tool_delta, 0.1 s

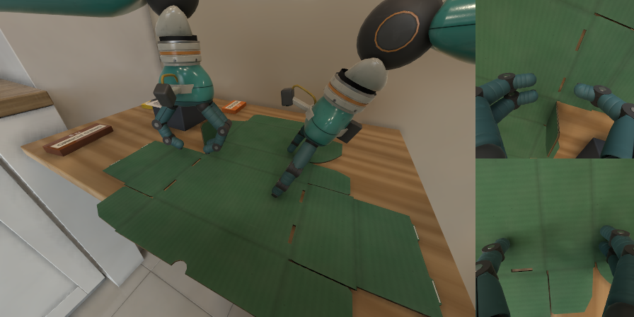R 102 220 288, -31 93 19, 46 -3 89, 121, tips 0 -70 145, 12 67 147, -12 69 146. L -82 187 300, 1 100 -6, -98 2 18, 43, tips 0 32 131, 12 -29 131, -12 -28 131. Base. Head 12 35. Camera 240, 0 57 82, 100 0 0

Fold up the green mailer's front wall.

R497498509498499500485t500504502i500500500m500499501 L532492500506496469504t500501499i500498500m500496500 B500500500
